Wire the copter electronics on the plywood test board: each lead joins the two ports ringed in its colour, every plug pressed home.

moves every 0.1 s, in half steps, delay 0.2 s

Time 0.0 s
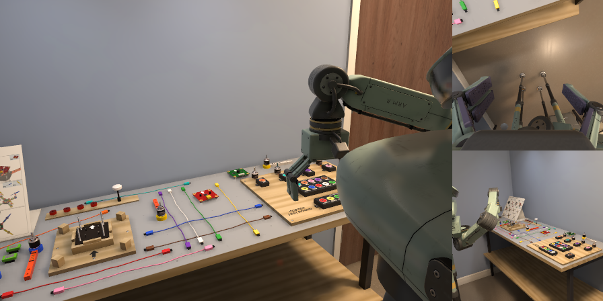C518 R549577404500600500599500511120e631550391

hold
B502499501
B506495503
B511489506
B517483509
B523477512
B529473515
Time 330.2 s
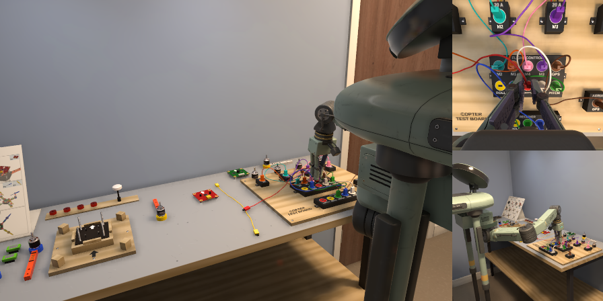C518 R581614519494599514593500537012e647572448

R504504491
R501508496
R501510498
R500506500
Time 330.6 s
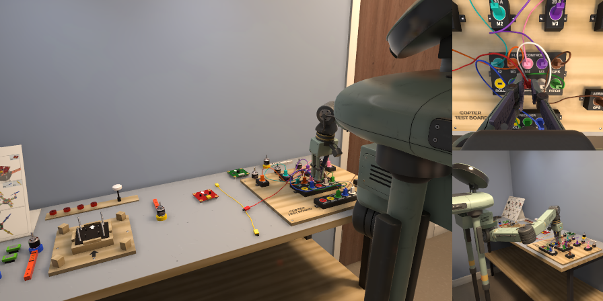C518 R581615518494599515593500537012e648573446

R503504502
R504504505
R506504509500500500500
R505504508
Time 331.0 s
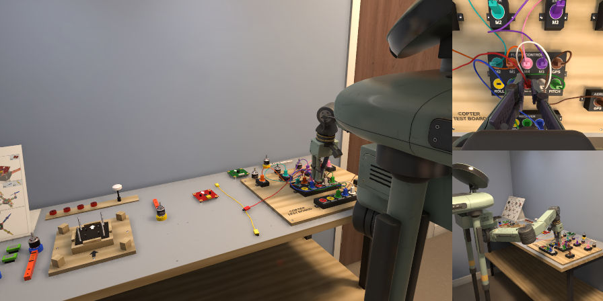C518 R582615518494599515593500537012e649573446

hold
R501498503
R495494504
R491492506498500499500
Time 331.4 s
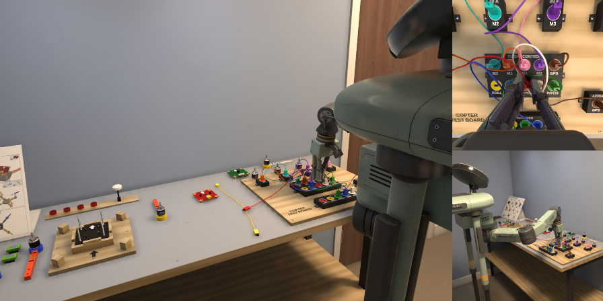C518 R583616519494599515593500537012e648573447

R490494505489500495500
R492496505479500491500
R493498503478500490500
R494498501486500493500
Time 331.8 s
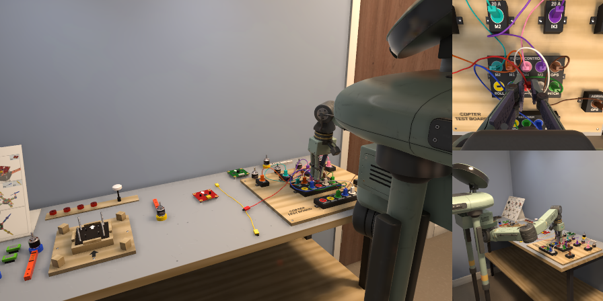C518 R581614520497600508593500537012e644571451

R497498501492500497500
hold
hold
hold
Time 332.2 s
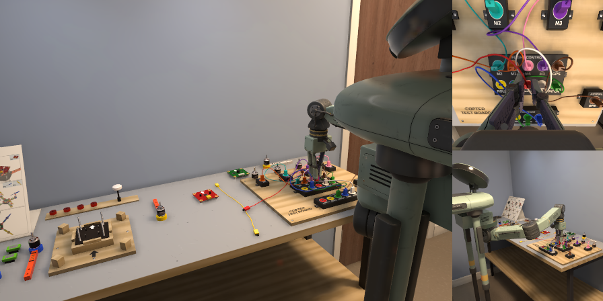C518 R580614520500600500593500537012e640569454

hold
R502500497509500504500
R503500495519500508500
R504500493521500509500
R503498495516500505500
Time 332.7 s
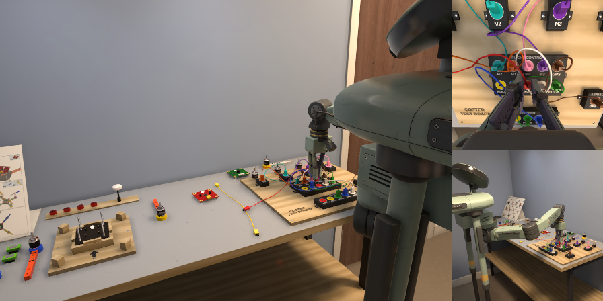C518 R581614520496600509593500537012e643570452

R502500497509500504500
hold
R500500500502500501500
hold
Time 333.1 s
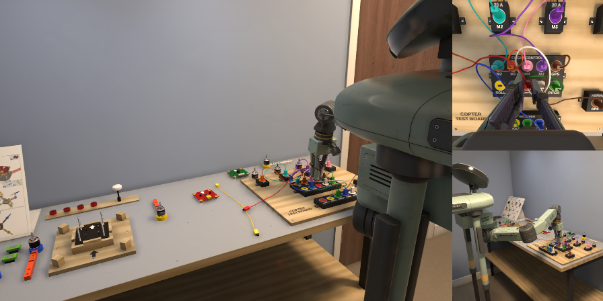C518 R581614519494599514593500537012e647572448

hold
hold
hold
hold
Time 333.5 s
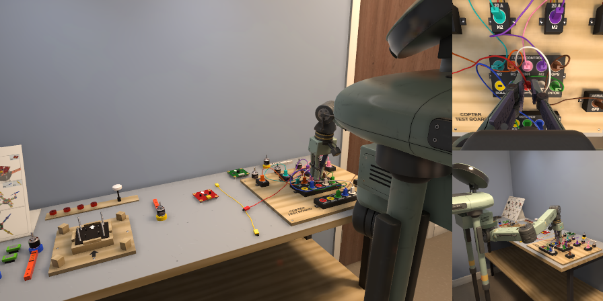C518 R581614519494599515593500537012e647572448

R507500497
R513502494
R512504496
R507506497
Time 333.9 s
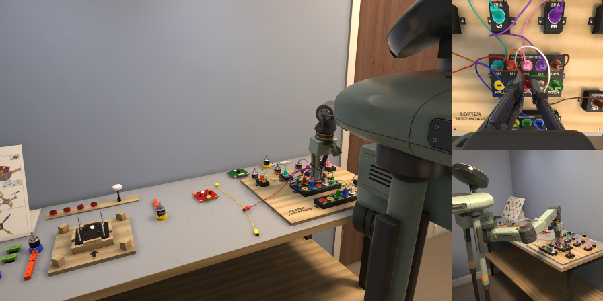C518 R582614519494599515593500537012e648572447

hold
R499504497
R495502492
R494502487
